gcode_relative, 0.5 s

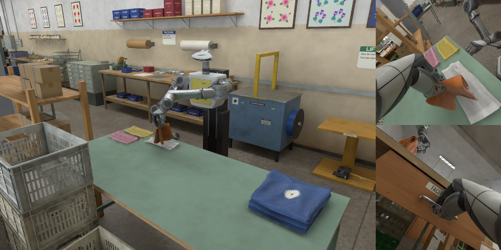R 469 -193 692, 91 0 -42, 42 0 91, 0, tips 18 45 133, 24 54 135, 7 51 133, -12 54 131. L 663 52 969, -1 0 -100, -2 100 0, 4, tips 16 -34 135, 27 -53 135, 5 -56 137, -11 -52 131. Base. Camera 1885 1365 1600, -71 -62 -33, -65 76 -1

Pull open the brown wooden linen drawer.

T1 G91 G1 X-25.2 Y0.0 Z0.1
T1 M100 (index) 0.4 -1.0 0.1
T1 M100 (ring) 0.7 -1.0 -0.7
T2 G91 G1 X0.3 Y-0.1 Z-0.2 A0.0 B0.0 C0.0 S0.0
M100 (base) 0.3 0.0 0.0
